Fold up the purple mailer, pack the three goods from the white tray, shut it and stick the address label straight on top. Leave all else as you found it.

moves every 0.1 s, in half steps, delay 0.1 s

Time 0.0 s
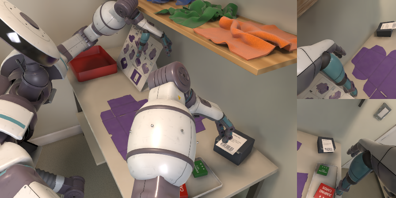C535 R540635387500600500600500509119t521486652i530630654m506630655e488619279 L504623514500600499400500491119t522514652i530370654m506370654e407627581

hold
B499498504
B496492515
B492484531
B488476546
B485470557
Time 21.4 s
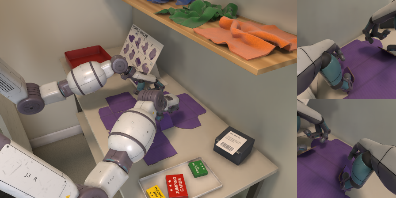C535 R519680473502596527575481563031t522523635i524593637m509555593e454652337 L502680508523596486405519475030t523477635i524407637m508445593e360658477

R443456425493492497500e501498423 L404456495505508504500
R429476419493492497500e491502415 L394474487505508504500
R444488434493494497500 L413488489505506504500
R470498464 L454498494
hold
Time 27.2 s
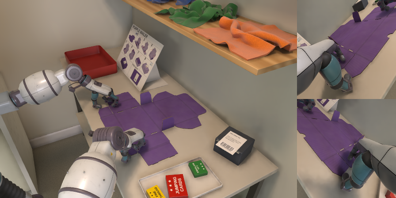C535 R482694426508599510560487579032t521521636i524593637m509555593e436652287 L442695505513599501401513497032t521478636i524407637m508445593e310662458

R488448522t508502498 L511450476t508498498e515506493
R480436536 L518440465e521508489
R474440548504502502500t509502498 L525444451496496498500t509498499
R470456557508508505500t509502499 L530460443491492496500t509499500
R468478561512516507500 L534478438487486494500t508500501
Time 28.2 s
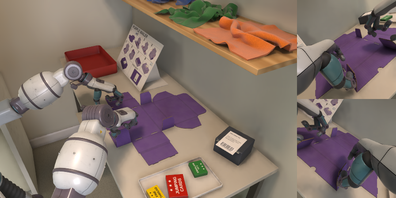C535 R472681446502597523572483567029t530524634i524593637m509555593e429661306 L452681485520597489404517480030t530477635i524407637m508445593e318667444

R486568526510512505500t497498501 L511568476490490495500t498501501e478498483
R491562513t496499501 L505560485t497500500e486500478
R498534504t496500500 L503534493499498498500t496500500
R502504499500500500500t496499500 L501506497t495500500
R503488498t496499500 L501488502t495500501
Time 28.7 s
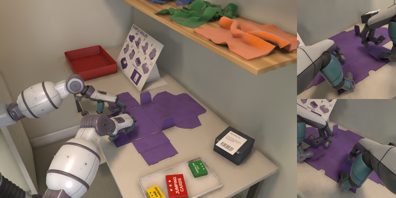C535 R468692452500595530578481560031t526523635i524593637m509555593e418665310 L455692479524596483406518471031t528478634i524407637m508445593e314666442

R507466496499498498500 L498468508502502499500t495501501
R508448490497496495500 L495450515506506498500
R512436478494494494500t499500500e546484487 L490438521508508502500
R521424470492492495500t501501500 L488422534508508502500t501500500
R542418466492490495500 L496418553507508503500
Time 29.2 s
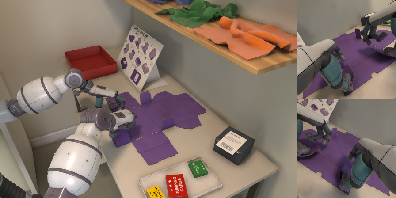C535 R470684450501596528576482562031t522522635i524593637m509555593e423664309 L454684481523596485405519474031t522478635i524407637m508445593e314665447

R562428467492490495500 L506428569508508505500t502499499e530484585
R578456467492492495500 L516456585508508505500e538484585
R591484468493492497500 L523484595508508505500e537480581
R577506472494494499500 L519506578505506504500
R545502485 L512502542
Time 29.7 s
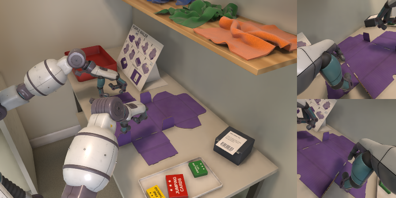C535 R485670441503598522571483568030t523523635i524593637m509555593e440656303 L456670499519598490403517482030t524477634i524407637m508445593e320662467

L502504511
hold
R497498499499500498500 L499498498502500499500
hold
hold
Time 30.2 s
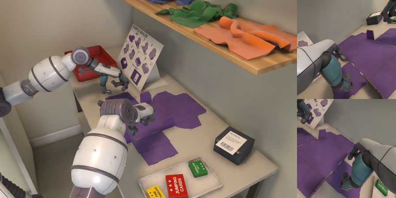C535 R491670439504598520570483570030t523523635i524593637m509555593e443653302 L457670505519598491403517483030t524477634i524407637m508445593e322660471

hold
hold
R500500500 L500502500
R501502502
L503502501
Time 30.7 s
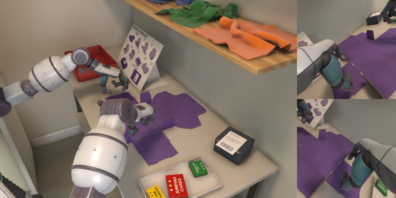C535 R491670439504598520570483570030t523523635i524593637m509555593e444653302 L457671505519598492403517483030t524477634i524407637m508445593e322660471

hold
hold
hold
hold
Le511510481
Le526520462
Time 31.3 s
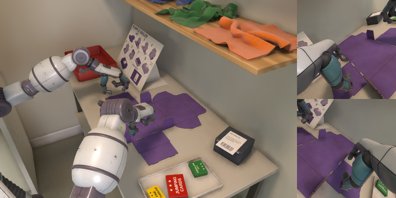C535 R491670439504598520570483570030t523523635i524593637m509555593e444653302 L458671505519598492403517483030t524477634i524407637m508445593e323660471

Le534524450
L500500500e531518456
Le521510473
hold
hold
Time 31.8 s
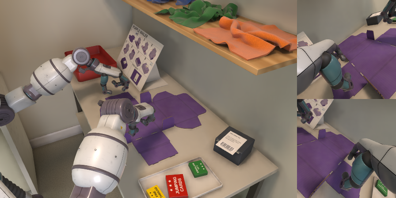C535 R491670439504598520570483570030t523523635i524593637m509555593e444653302 L458671505519598491403518483030t524477634i524407637m508445593e329665461

hold
hold
hold
R535510480497496499500 L503510538503504501500
R565522461495494496500 L503522576507506503500
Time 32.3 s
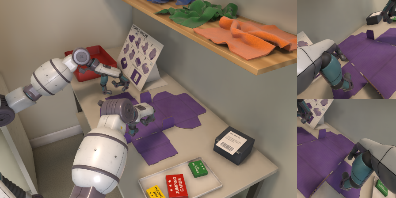C535 R491671439504598520569483570030t523523635i524593637m509555593e444653302 L458671505519598492403517484030t524477634i524407637m508445593e329665461

R577534439494492494500 L491534598508508505500
R559546429492492495500 L477544591507508503500e484482546
R548546419492492495500 L461546584508508502500e475484535
R541548419495492496500 L459548576508508502500e473484529
R533560436495492496500 L464560563509506504500e478486521
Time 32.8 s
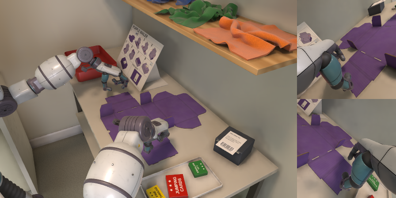C535 R507680422507599514564485576030t524523635i524593637m509555593e449646289 L453681527516599497402515492030t524477634i524407637m508445593e327660473

R524576456492494495500 L478574543507506503500e484492508
R510566479 L488564522506504501500e492500498
R505536492499498498500 L496536509503502501500
R500520500 L500522500
R500518500 L501520497
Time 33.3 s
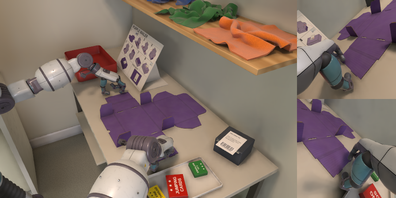C535 R511694414508599511560486579030t524523635i524593637m509555593e448642281 L449694536514599500401514496030t524477634i524407637m508445593e323659476

R500514500
L500506500
Lt500501501
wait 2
R499506506 L503502498
R495504510 L505500492t500502502
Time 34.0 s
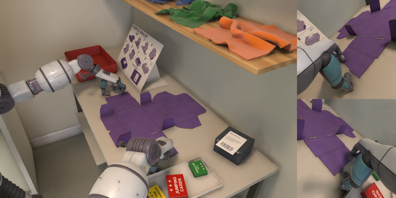C535 R511695414508599511560486579030t524524634i524593637m509555593e447643281 L449696535513599501401513496029t524476634i524407637m508445593e324659476

R493504514t501499501 L509500487
R494504516 L509502485
R495504510 Lt502501501
Rt503499501
L502502496
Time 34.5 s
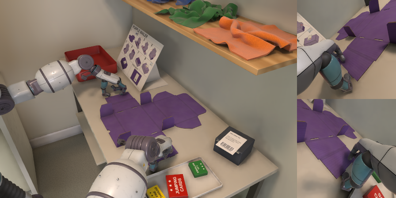C535 R510695416508599511560487579030t521523635i524593637m509555593e447644283 L450695533513599501401513496031t521478635i524407637m508445593e324659475

R499502506t505499501 L502500496t505500500
R499500506 L502498496
R498498504t506500501 L502494496t506500500
R496490505t506500500 L504486495
R494478506 L505476492t506499499
R491458515t506501499 L507458486
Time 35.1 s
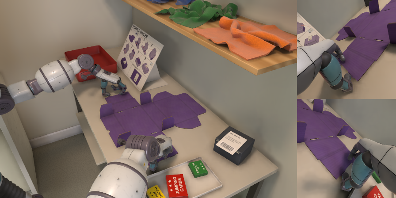C535 R510695416508599511560487579031t522522636i524593637m509555593e447644283 L450694533513599501401514497032t522478636i524407637m508445593e324659475

R486442523 L513444475t507499498e508502497
R479438537t508502499 L520440464t507498498e515504493
R474446548t508502499 L526448452t508498499e519508488
R468460558501500502500t508502499 L532462442497500499500e519510485
R464476566504498502500t508501499 L534478438496502498500e519512481
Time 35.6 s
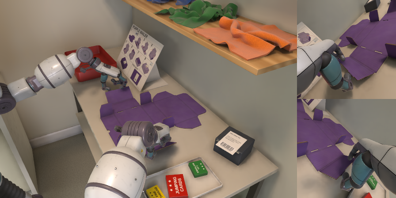C535 R507681421509599511559486579030t523523635i524593637m509555593e450643287 L453681528514599501401514497030t524477634i524407637m508445593e326659476

R464494570504496502500 L536494434495504496500t504501501e518514477
R466506569504496502500 L536506434495506496500e518516472
R467520564506494501500t501498503 L535520435493506497500t500502502e517516470
R470522557506492501500t499497503 L530520443496508498500t499503502e515510476
R485488536500484500500t498496503 L521486465500516500500t498504502e518496513
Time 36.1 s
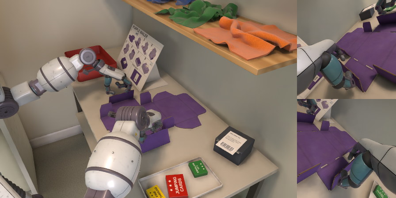C535 R499679438506599514557485581028t530526633i524593637m509555593e451648299 L461679512515599497401515500028t529474633i524407637m508445593e330662471

R501444516494476499500t498497502 L513442491504526502500t497504502e526478555
R518426513493472500500t497498501 L521424508506530506500t497502501e541466576
R523438525493472500500t496500500 L536438508504528507500t497500500
R531446534491474501500t497501499 L546448506503524508500t498499499
R531452537491476501500t498501499 L546456506502522506500
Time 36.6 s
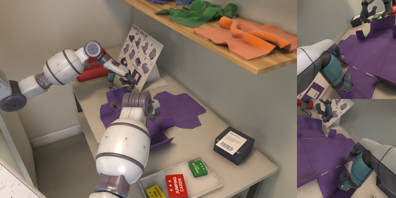C535 R499669444504599511540488591031t526522636i524593637m509555593e463641305 L467668509512599497403512520032t525478635i524407637m508445593e339657482

R521466525 L531470504502514503500
R506488510 L511488502
hold
hold
hold
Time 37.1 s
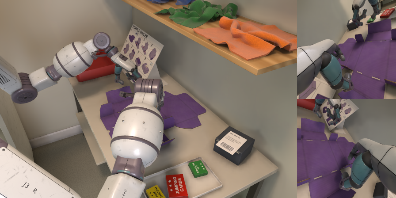C535 R503663449503600508530492595030t524523635i524593637m509555593e471636312 L473662509508600498405508530031t524477634i524407637m508445593e347653489

hold
hold
R503504501 L503502501
hold
L500502500
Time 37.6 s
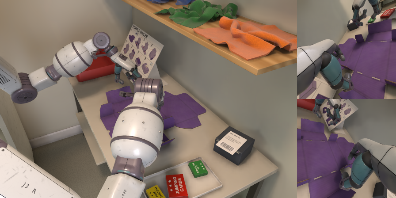C535 R504662449503600508530492595030t524523635i524593637m509555593e471636312 L473662509508600498405509530031t524477634i524407637m508445593e347653489

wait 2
L500502500t500500502i500498502m500500501
Lt501505509i500491510m500499514
Lt501518517i502478517m498486539
Lt501529515i503471513m497450555
Lt498529507i506477505m498435544
